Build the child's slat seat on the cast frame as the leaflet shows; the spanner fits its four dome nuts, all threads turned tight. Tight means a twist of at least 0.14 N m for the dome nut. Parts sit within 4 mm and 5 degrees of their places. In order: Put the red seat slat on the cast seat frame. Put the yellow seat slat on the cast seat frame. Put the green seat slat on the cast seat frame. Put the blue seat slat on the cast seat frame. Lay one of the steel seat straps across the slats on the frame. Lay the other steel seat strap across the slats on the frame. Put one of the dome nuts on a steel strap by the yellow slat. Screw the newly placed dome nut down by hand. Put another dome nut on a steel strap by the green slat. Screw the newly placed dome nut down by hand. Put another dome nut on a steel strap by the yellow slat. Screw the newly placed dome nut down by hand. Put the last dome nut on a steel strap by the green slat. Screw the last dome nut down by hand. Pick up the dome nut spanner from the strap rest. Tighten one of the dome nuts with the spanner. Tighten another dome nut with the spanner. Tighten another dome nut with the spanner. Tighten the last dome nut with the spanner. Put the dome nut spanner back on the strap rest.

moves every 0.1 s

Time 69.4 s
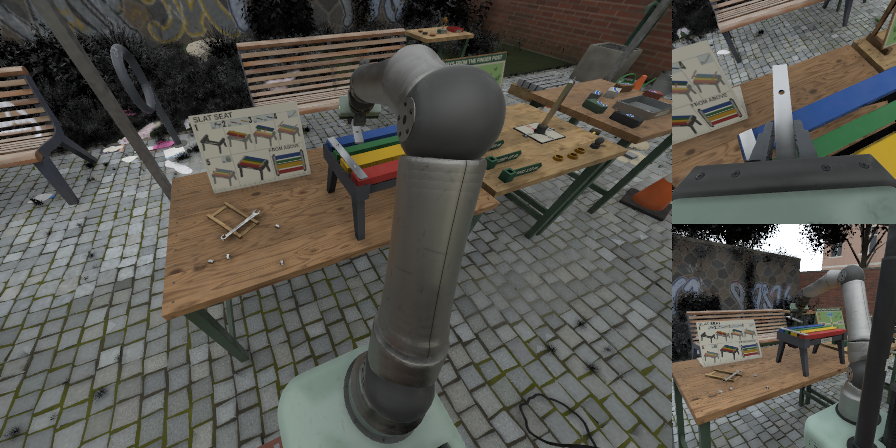C549 R521590441496570571600500506025e533530312

R559489510500491500500e545509506
R559490510501492500500
R559491510501492500500
R559494510500491500500
R560497510500492500500
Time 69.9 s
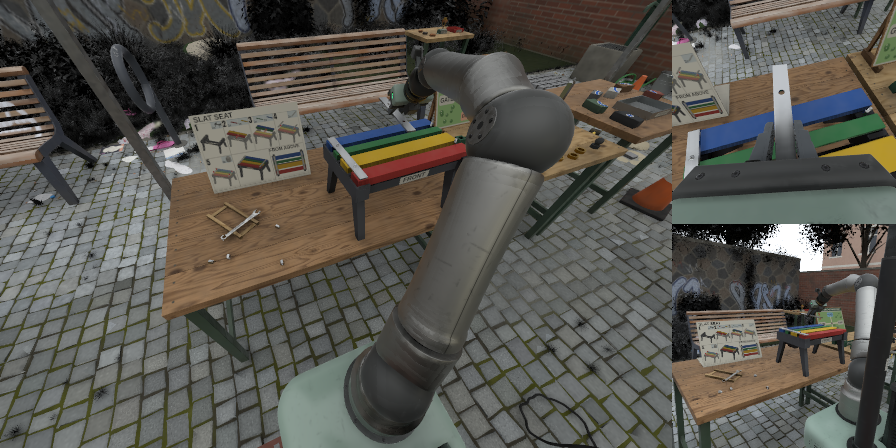C549 R550585446485570570598500521025e557538316

R559500510501492500500
R558505510501493499500
R557512510500494500500
R548521509500494500500
R539529507501495500500
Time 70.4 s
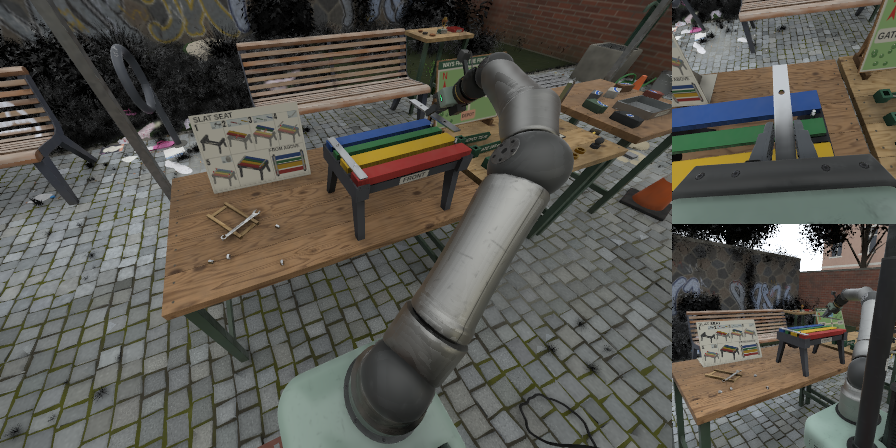C549 R584591452474570567593500536025e575556326

R523528504501497500500
R510522501500498500500
R502511500
hold
hold
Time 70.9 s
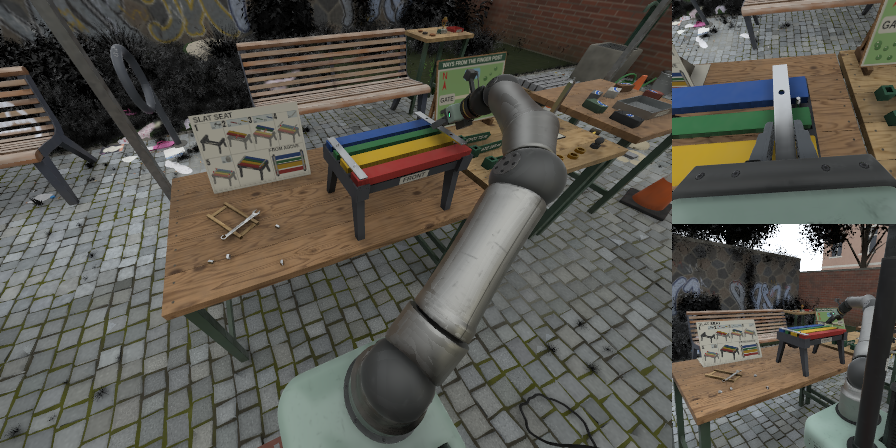C549 R591600453472570566592500539025e579562329

hold
R508500502
R515502504
R516505504
R511505503
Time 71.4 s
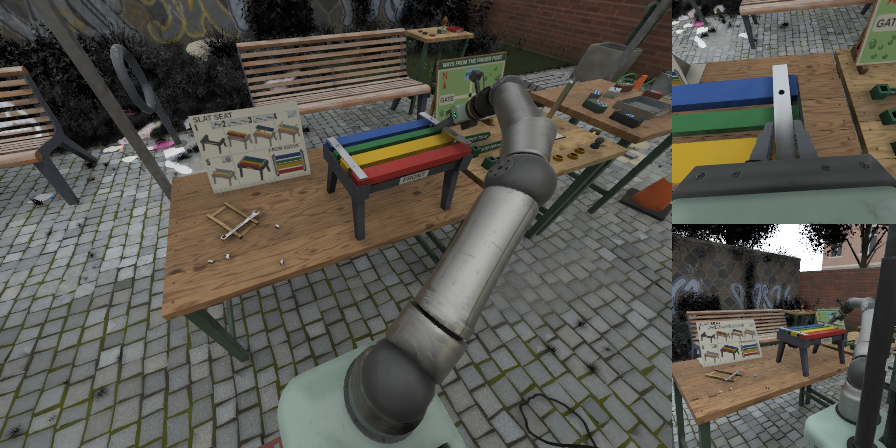C549 R596602454472570566592500539025e580567331

R506505501
R502505500
R500502501
R499501502
R499501501
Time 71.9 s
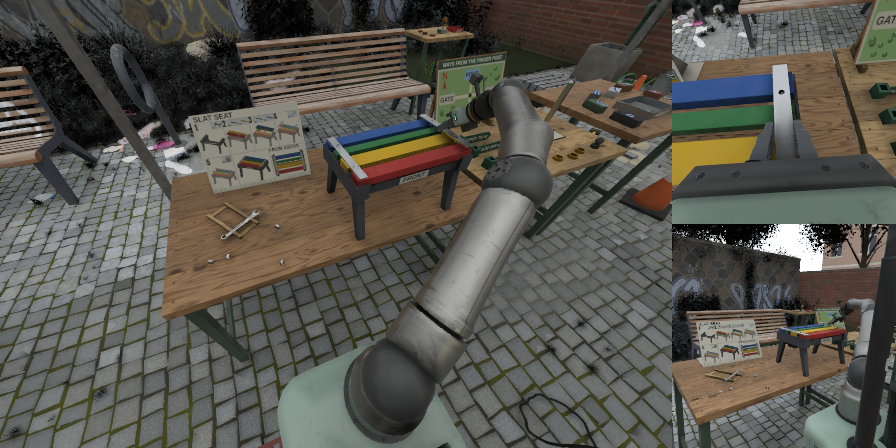C549 R597604455472570566592500539025e581569333

R500501501
R500503501
R500504500
R499504499
R499504499
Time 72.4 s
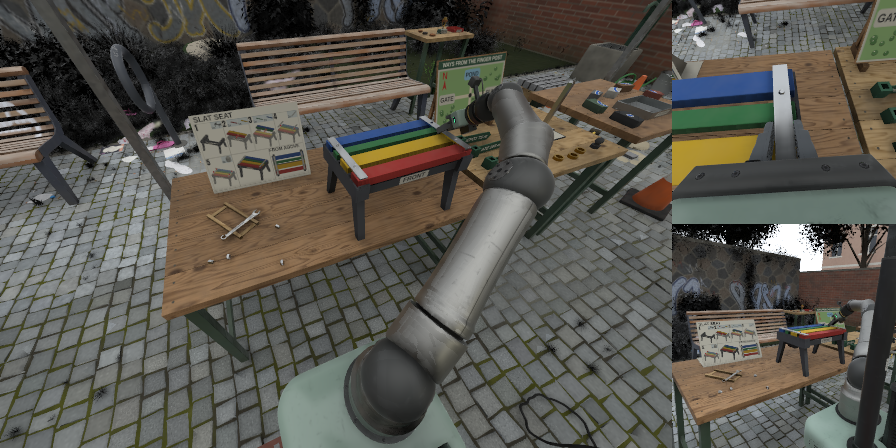C549 R597606455472570566592500539025e581569332

R500503500
R500503500
hold
hold
R500502500500500500510
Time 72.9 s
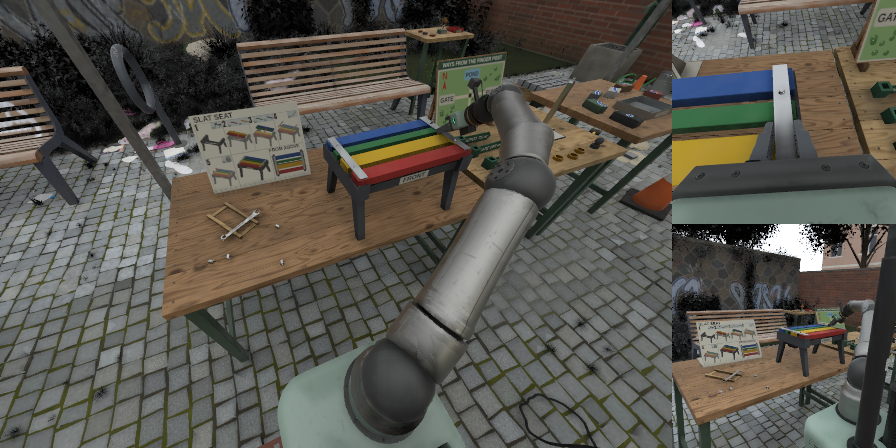C549 R597606455472569566592500539025e582569332

hold
hold
hold
R499495500
R498483499
R487471495499498499494
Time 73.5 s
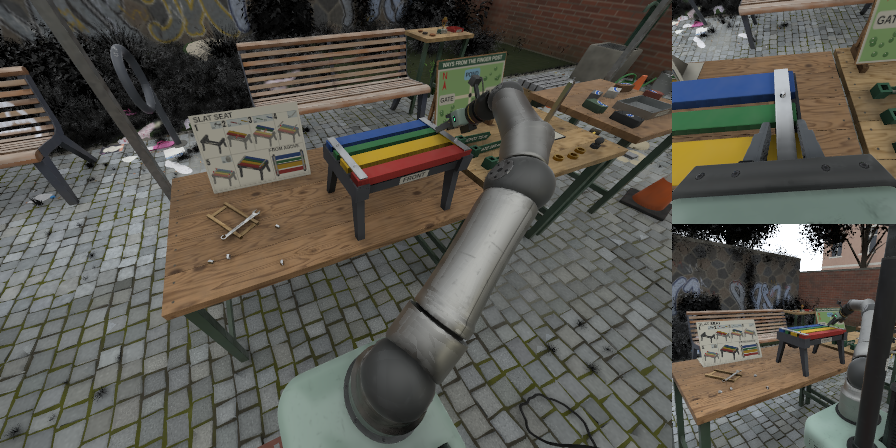C549 R597605455472569566592500539035e581568332

R470467488499496499500
R455471482499495499500
R448479478498495499500e488464474
R443487478498494499500
R442492478498493499500
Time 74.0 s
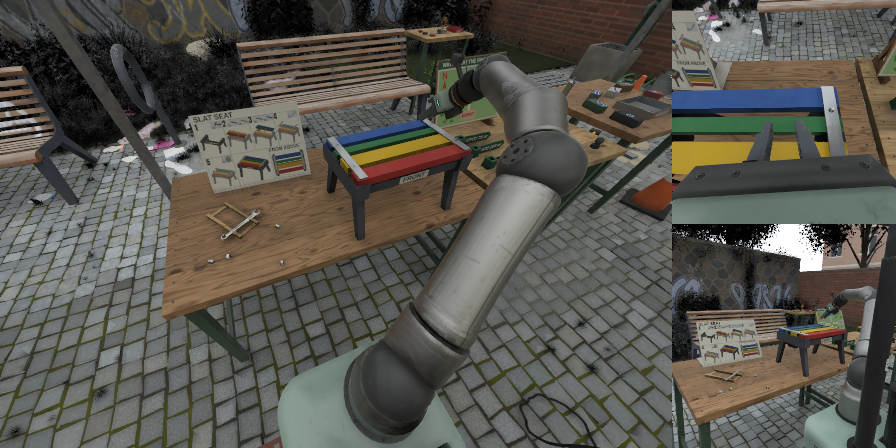C549 R573590446467572562588499547029e574550321

R441495477498493500500
R442499476498493499500
R442502476498492499500
R441505477498492499500
R442507478497492499500
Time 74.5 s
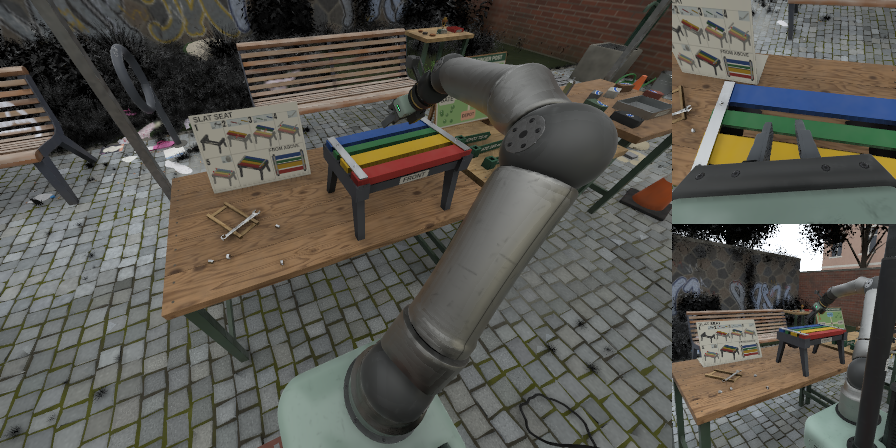C549 R540590433461574554581499559029e563538311

R442508477497492498500
R443511477498492498500
R443514477498491499500
R444516478498491499500
R445518477498492498500
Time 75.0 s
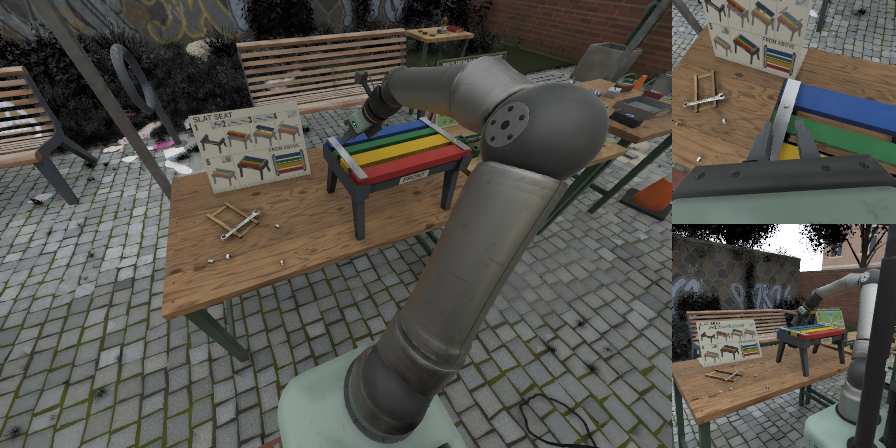C549 R508597421455578544570500571029e553532308

R445521477498492498500e487498504
R446524479498492498500e489501508
R448527480498492498500
R449530479498492498500
R452534480498492498500
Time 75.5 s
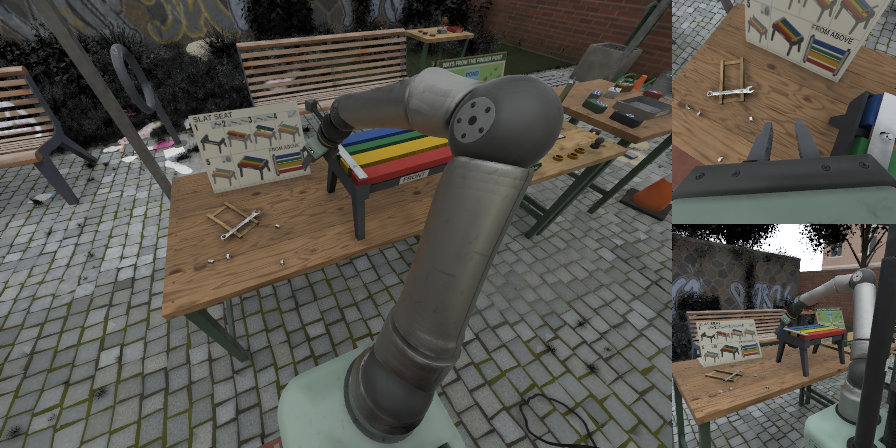C549 R479610409453581535559500581029e545532313

R454537481499492498500
R458541483499493498500
R462545484499493499500
R467549486499494499500
R472553488499494498500
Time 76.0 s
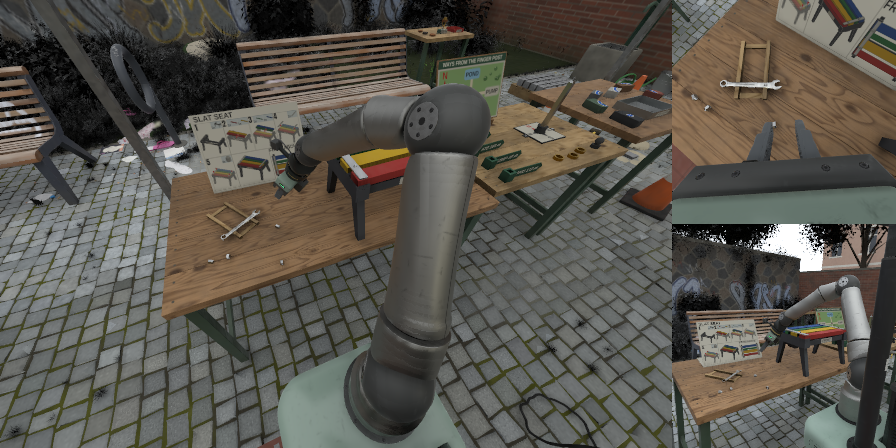C549 R456634400451583526547500588029e536539326

R478555491499494498500
R486553494499495499500
R492545495500497499500
R496533497500498499500
R499519499
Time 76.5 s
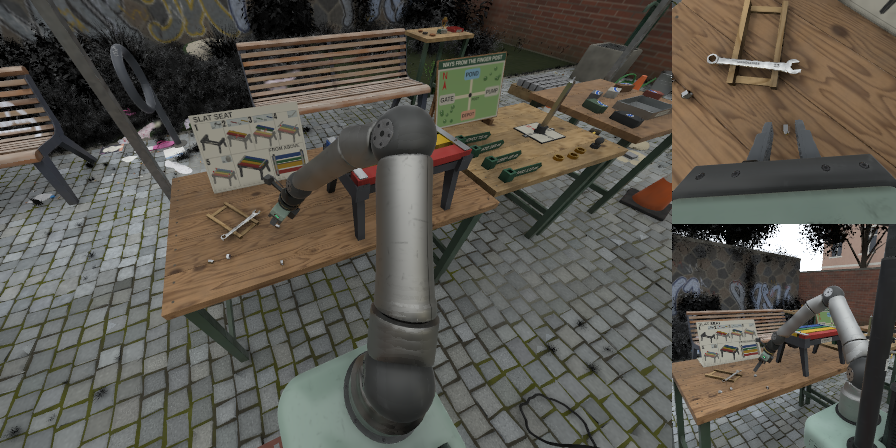C549 R449660396451585521540500592029e529551339

R501508501500499500500
hold
hold
hold
R501505500500503500500
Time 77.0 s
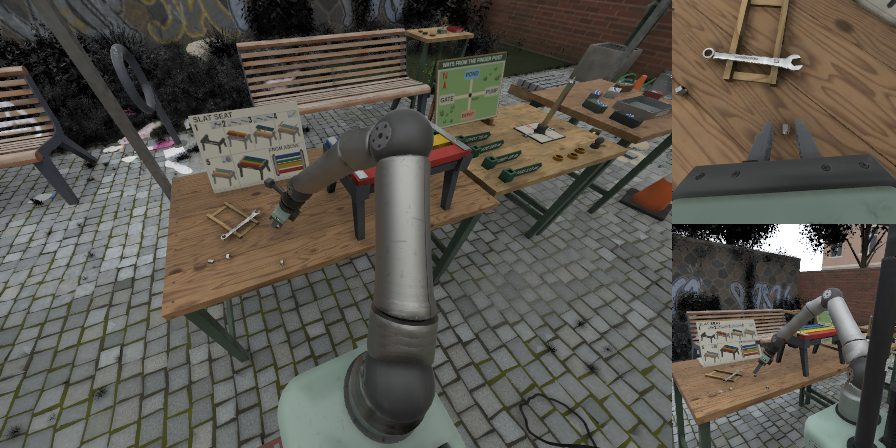C549 R449662396451585521539500592029e529552341

R501510501500505500500
R500511501500506500500
R500510501500506500500
R500508500500504500500
R500507500500503500500
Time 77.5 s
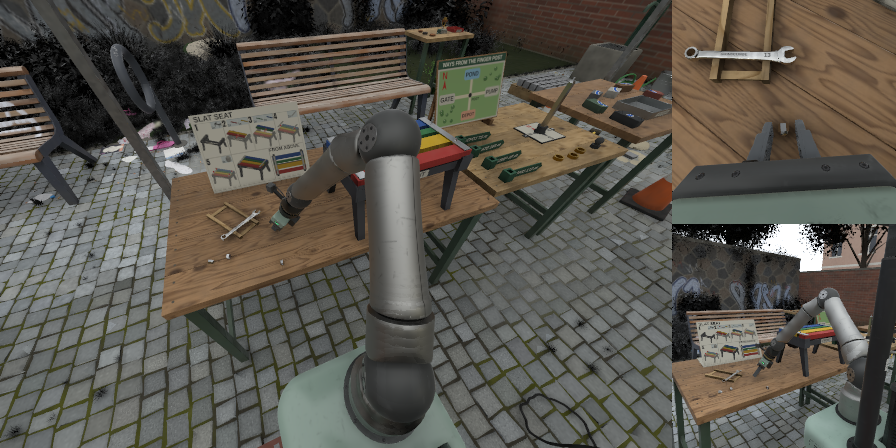C549 R449667397453585525548500588029e524553341

hold
hold
R501500500
R501500500500500500470
hold
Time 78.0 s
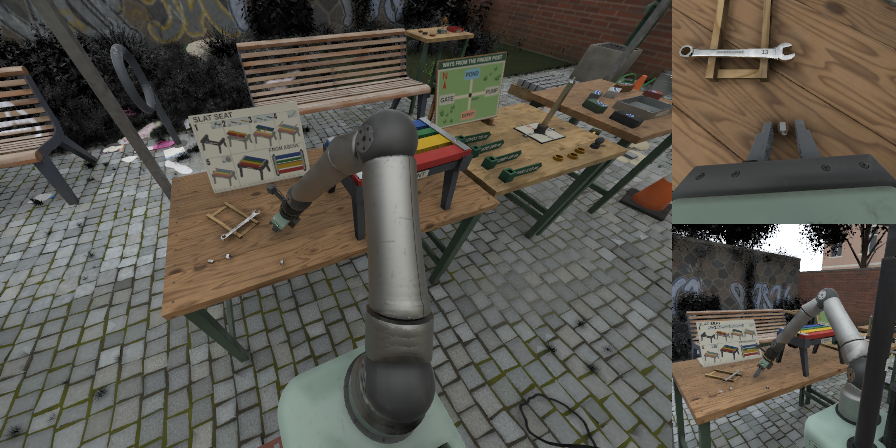C549 R449669397454585526549500587029e523553341

hold
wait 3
R500499500
R500495500e498494499
R500489500e498488500
R500483500e499483501
